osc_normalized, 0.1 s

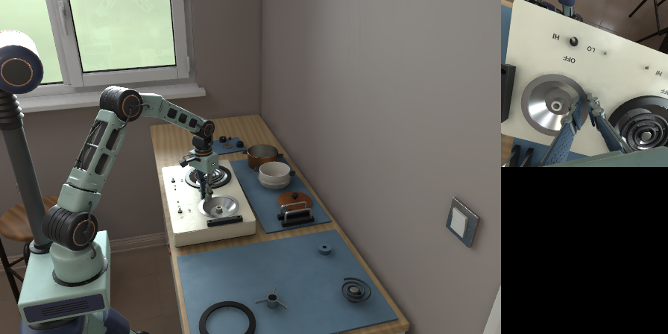R 449 348 90, 0 1 -100, -55 83 1, 13. Base. Camera 253 -1064 1009, 22 84 -49, 97 -25 0

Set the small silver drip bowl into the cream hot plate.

[0.001, 0.001, -0.003, -0.010, -0.005, 0.000, 0.62, 0.000, 0.000, 0.000]
